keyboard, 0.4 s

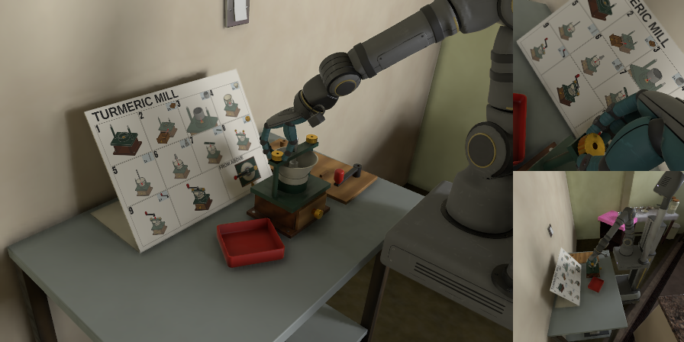R 68 461 866, 1 100 -1, -89 2 45, 18, tips 12 25 104, 19 55 105, 4 56 104. Base. Camera 640, 2 50 86, 100 -5 0

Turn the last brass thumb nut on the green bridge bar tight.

> a1 w1 e45 x15 thumb 0 -1 1 index -1 -1 0
